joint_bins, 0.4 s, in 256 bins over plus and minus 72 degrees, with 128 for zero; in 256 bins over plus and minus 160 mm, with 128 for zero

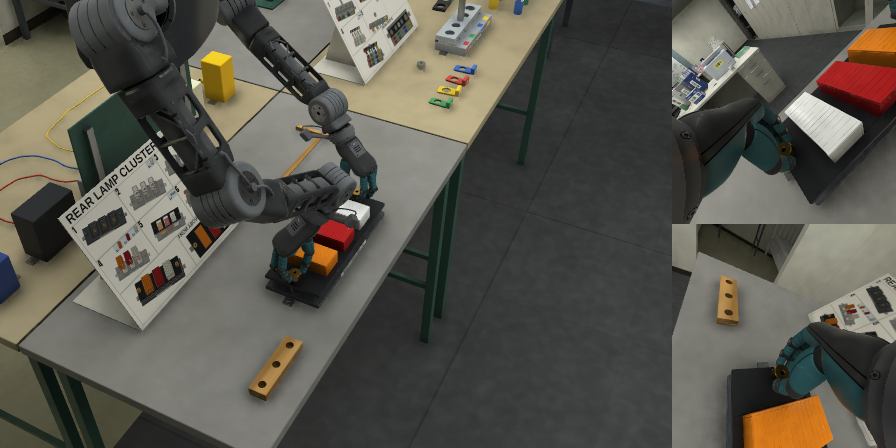R joints 29 11 -87 68 -128 96 26, 250 -78 68, 0 0 -100, -77 -64 0, 20, tips 15 29 124, 24 64 125, 7 64 125, -10 40 64. L joints -18 32 -27 93 24 -26 -6, 332 218 65, 0 1 -100, -86 50 0, 21, tips 15 -28 125, 23 -63 125, 6 -64 125, -10 -40 63. Torso joints 651. Base. Camera 587 -1223 1280, -15 73 -67, 98 20 0

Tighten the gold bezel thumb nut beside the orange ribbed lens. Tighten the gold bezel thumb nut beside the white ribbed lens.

122 133 144 128 137 121 150 14 129 131 127 127 127 128 128 127 127 128 128 124 169 153 74 119 199 140 70 13 129 123 126 128 131 127 128 131 127 128 128 125 128 128 128 128
